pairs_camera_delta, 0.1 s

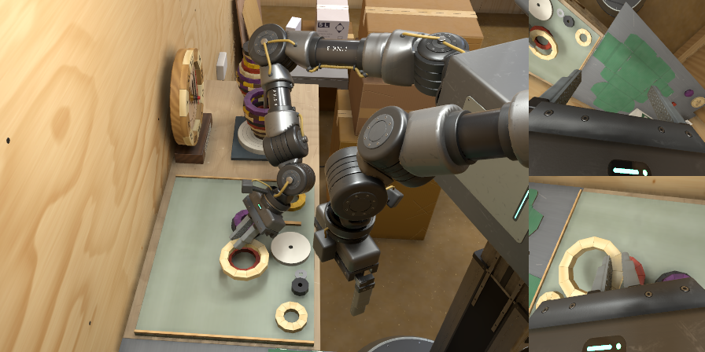R -63 152 1252, -65 70 30, -39 -65 66, 17. L 117 158 831, 0 71 70, 37 65 -66, 110. Base. Camera 1091, 0 -71 -70

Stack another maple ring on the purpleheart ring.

R: position x=+5 y=-53 z=+21 rotation rx=+0.0 ry=-0.3 rz=-0.4 grip=-17 | L: position x=+0 y=+0 z=+0 rotation rx=-0.1 ry=+0.0 rz=+0.0 | base forward=+0 left=+0 turn_left=+0.0
